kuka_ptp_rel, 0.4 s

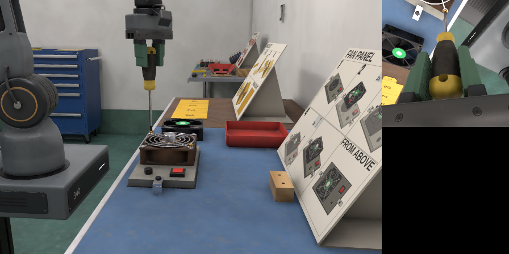R joints -11 -16 118 1 79 60, 336 56 232, -1 1 -100, -76 -65 0, 31. Torso joints 399. Base. Camera 503 -768 288, -8 97 -25, 100 9 1

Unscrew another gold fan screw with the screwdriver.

PTP_REL {A1 -0.21, A2 0.01, A3 0.05, A4 -0.27, A5 0.08, A6 -22.84}
GRIP(21.7)
